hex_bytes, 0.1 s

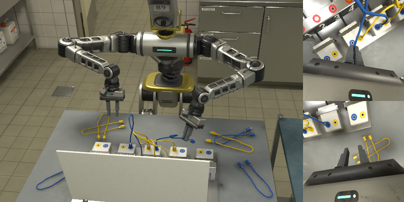R -221 1084 1468, -3 97 -23, -99 0 14, 28. L 115 1130 1328, -33 91 -27, -62 1 78, 4. Base. Camera 1240, -2 57 82, 100 4 0

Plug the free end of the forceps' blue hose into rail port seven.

800800800800800800BDC7FD88E7268647A4767FFF800800800
